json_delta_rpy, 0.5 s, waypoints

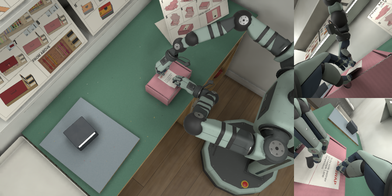R 625 -30 880, 1 0 -100, 60 80 1, 0, tips 11 41 102, 17 36 103, 4 40 103, -10 42 102. L 539 -16 891, 75 -17 -64, -66 -5 -75, 21, tips 12 -20 104, 20 -54 105, 5 -54 105, -9 -34 55. Base. Camera 358 595 2119, 21 -34 -92, -90 -43 -4

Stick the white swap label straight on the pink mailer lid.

{"right": {"position": {"x": -0.1, "y": -1.0, "z": -4.0}, "rotation": {"roll": -0.1, "pitch": 0.2, "yaw": 0.0}, "thumb": {"thumb_x": 8.1, "thumb_y": 32.6, "thumb_z": -24.1}, "index": {"index_x": -2.4, "index_y": -18.5, "index_z": -11.8}, "middle": {"middle_x": 0.8, "middle_y": -10.6, "middle_z": -5.8}, "ring": {"ring_x": 0.0, "ring_y": -0.1, "ring_z": 0.0}}, "left": {"position": {"x": -16.1, "y": 2.4, "z": 0.9}, "rotation": {"roll": 0.0, "pitch": 0.2, "yaw": -0.1}, "thumb": {"thumb_x": 3.1, "thumb_y": 1.0, "thumb_z": 1.1}, "index": {"index_x": 0.3, "index_y": -0.4, "index_z": -0.1}, "middle": {"middle_x": 0.0, "middle_y": 0.3, "middle_z": 0.0}, "ring": {"ring_x": 0.0, "ring_y": 0.4, "ring_z": 0.2}}, "base": {"forward": 0.1, "left": 0.1, "turn_left": 0.0}}
